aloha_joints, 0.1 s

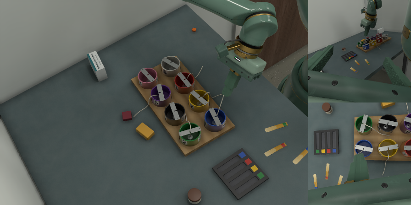R joints 61 64 -100 138 57 -104 147, 332 -294 147, 41 -23 -88, -50 -86 -1, 0. L joints -30 21 3 129 123 -74 92, 250 112 231, 28 -96 -7, -87 -23 -43, 110. Torso joints 429. Camera 963 -206 1043, -51 -25 -83, -30 95 -10
[-0.527, 0.371, 0.056, 2.256, 2.151, -1.296, 1.610, 1.00, 1.062, 1.126, -1.740, 2.403, 0.988, -1.818, 2.566, 0.00, 0.429]

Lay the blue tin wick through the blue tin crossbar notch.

[-0.527, 0.371, 0.056, 2.257, 2.149, -1.296, 1.610, 1.00, 1.084, 1.214, -1.726, 2.360, 0.935, -1.644, 2.366, 0.00, 0.429]
